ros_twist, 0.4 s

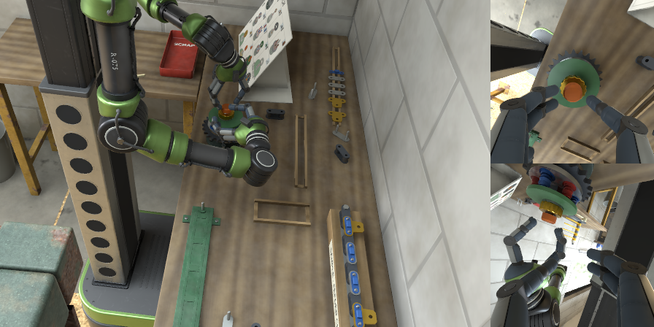R 253 35 1011, -67 70 -23, -60 -70 -39, 43, tips 0 -31 146, 12 30 146, -12 30 147. L 248 139 976, -5 -3 -100, 90 43 -5, 40, tips 0 29 145, 12 -28 147, -12 -28 147. Base. Camera 335 -988 1894, -1 69 -72, 99 9 8

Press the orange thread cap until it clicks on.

right_twist: {linear: {x: 0.000, y: 0.000, z: 0.000}, angular: {x: 0.00, y: 0.00, z: 0.00}}
right_gripper: {position: 0.044}
right_thumb: {thumb_x: 0.000, thumb_y: 0.000, thumb_z: 0.000}
right_index: {index_x: 0.000, index_y: 0.000, index_z: 0.000}
right_middle: {middle_x: 0.000, middle_y: 0.000, middle_z: 0.000}
left_twist: {linear: {x: 0.000, y: 0.003, z: -0.038}, angular: {x: 0.00, y: 0.00, z: 0.00}}
left_gripper: {position: 0.040}
left_thumb: {thumb_x: 0.000, thumb_y: 0.000, thumb_z: 0.000}
left_index: {index_x: 0.000, index_y: 0.000, index_z: 0.000}
left_middle: {middle_x: 0.000, middle_y: 0.000, middle_z: 0.000}
cmd_vel: {linear: {x: 0.000, y: 0.000}, angular: {z: 0.000}}
